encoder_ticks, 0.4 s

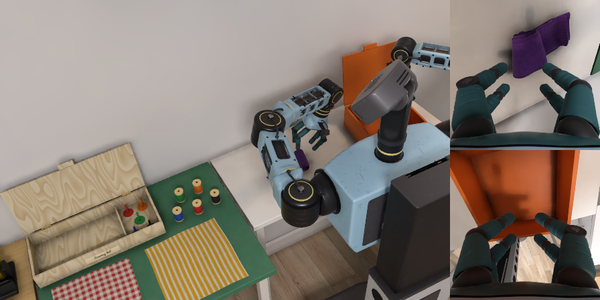R joints 129 75 -123 115 -79 90 -38, 412 -335 955, -1 1 -100, -26 -96 0, 28, tips 19 -22 131, 19 22 131, -19 22 131, -19 -22 131. L joints 94 -5 -102 70 87 -100 -28, 472 -13 881, 7 37 -93, 18 91 38, 48, tips 19 32 131, 19 -32 131, -19 -33 131, -19 32 131. Torso joints 635. Base. Camera -580 602 2042, 69 -21 -69, -40 -91 -12
3517,2906,644,3359,1145,3078,1620,28,19,-22,131,19,22,131,-19,22,131,-19,-22,131,3113,1996,893,2843,3041,912,1730,48,19,32,131,19,-32,131,-19,-33,131,-19,32,131,635,0,0,2048

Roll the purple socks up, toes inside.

3516,2906,643,3360,1145,3076,1620,28,19,-22,131,19,22,130,-19,22,131,-19,-23,131,3103,2025,855,2908,3028,958,1732,48,19,32,131,19,-33,131,-19,-32,131,-19,33,131,636,0,0,2048
